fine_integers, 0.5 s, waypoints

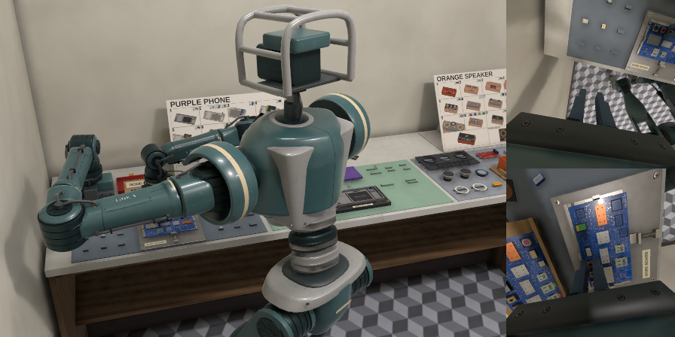R 451 96 27, -1 -2 -100, -87 49 0, 10. L 398 332 156, -1 0 -100, -50 -87 0, 18. Base. Camera -716 888 953, 61 -63 -48, -71 -70 1
45129,9581,2679,15712,-26985,227,969,39835,33191,15635,30338,-8056,-143,1829,0,0,0

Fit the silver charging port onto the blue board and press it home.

45141,9580,2797,15709,-26978,225,2469,39824,33218,15555,30381,-8084,-42,1829,-37,1,5
